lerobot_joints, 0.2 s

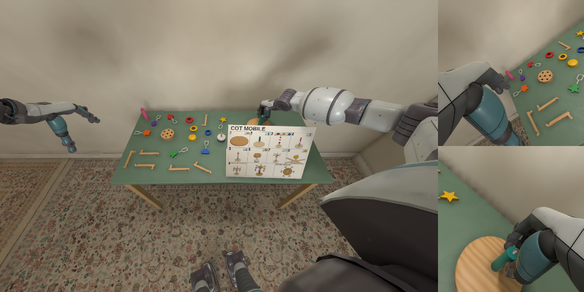R joints 66 68 -74 85 52 -36 41, 721 -542 101, 1 1 -100, 99 -12 0, 21, tips 21 38 153, 34 82 155, 9 77 154. L joints 59 66 -39 115 67 -68 17, 660 332 359, 1 0 -100, -92 39 -1, 119, tips 22 14 152, 30 -130 154, 6 -130 154. Torso joints 530. Base. Head -20 54. Camera 145 -25 776, 55 -20 -81, -34 -94 0
{"right_j1.pos": 65.6, "right_j2.pos": 68.0, "right_j3.pos": -73.7, "right_j4.pos": 85.5, "right_j5.pos": 51.8, "right_j6.pos": -36.2, "right_j7.pos": 41.0, "right_grip.pos": 18, "right_thumb_x.pos": 20.6, "right_thumb_y.pos": 38.0, "right_thumb_z.pos": 153.0, "right_index_x.pos": 34.5, "right_index_y.pos": 82.0, "right_index_z.pos": 154.9, "right_middle_x.pos": 8.8, "right_middle_y.pos": 76.6, "right_middle_z.pos": 153.8, "left_j1.pos": 58.9, "left_j2.pos": 66.2, "left_j3.pos": -38.8, "left_j4.pos": 114.6, "left_j5.pos": 66.5, "left_j6.pos": -67.6, "left_j7.pos": 16.9, "left_grip.pos": 100, "left_thumb_x.pos": 21.5, "left_thumb_y.pos": 13.6, "left_thumb_z.pos": 151.9, "left_index_x.pos": 29.9, "left_index_y.pos": -129.6, "left_index_z.pos": 153.6, "left_middle_x.pos": 5.8, "left_middle_y.pos": -130.2, "left_middle_z.pos": 154.5, "t1.pos": 529.6, "forward.pos": 0.0, "left.pos": 0.0, "turn_left.pos": 0.0, "pan.pos": -19.9, "tilt.pos": 54.1}

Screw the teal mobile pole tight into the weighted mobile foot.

{"right_j1.pos": 67.6, "right_j2.pos": 68.1, "right_j3.pos": -75.9, "right_j4.pos": 82.4, "right_j5.pos": 67.4, "right_j6.pos": -31.0, "right_j7.pos": 18.2, "right_grip.pos": 19, "right_thumb_x.pos": 21.6, "right_thumb_y.pos": 37.4, "right_thumb_z.pos": 153.0, "right_index_x.pos": 34.5, "right_index_y.pos": 83.4, "right_index_z.pos": 154.9, "right_middle_x.pos": 8.8, "right_middle_y.pos": 77.6, "right_middle_z.pos": 153.9, "left_j1.pos": 58.9, "left_j2.pos": 66.1, "left_j3.pos": -38.9, "left_j4.pos": 114.6, "left_j5.pos": 66.5, "left_j6.pos": -67.7, "left_j7.pos": 16.9, "left_grip.pos": 100, "left_thumb_x.pos": 21.6, "left_thumb_y.pos": 13.5, "left_thumb_z.pos": 151.9, "left_index_x.pos": 29.9, "left_index_y.pos": -129.6, "left_index_z.pos": 153.6, "left_middle_x.pos": 5.8, "left_middle_y.pos": -130.2, "left_middle_z.pos": 154.5, "t1.pos": 529.6, "forward.pos": 0.1, "left.pos": 0.0, "turn_left.pos": 0.0, "pan.pos": -19.9, "tilt.pos": 54.1}
